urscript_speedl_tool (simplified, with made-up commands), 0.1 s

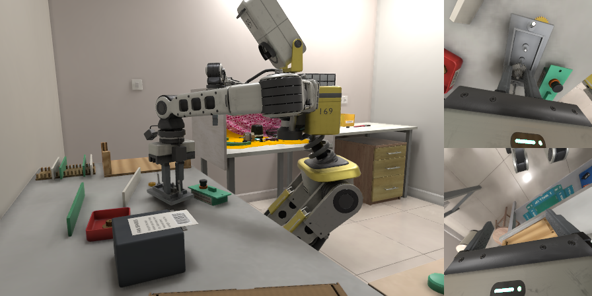R -30 107 1297, 0 100 0, 1 0 -100, 110. L -133 235 781, -2 100 1, 77 1 64, 25. Base. Camera 1022, 0 17 99, 100 2 0

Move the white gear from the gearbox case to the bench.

right: speedl(in_tool([0.000, 0.000, 0.000, 0.00, 0.00, 0.00]), a=5)
right: rq_move(0)
left: speedl(in_tool([0.000, 0.000, 0.009, 0.03, 0.01, 0.01]), a=5)
left: rq_move(190)
set_base([0.000, 0.000, 0.00])
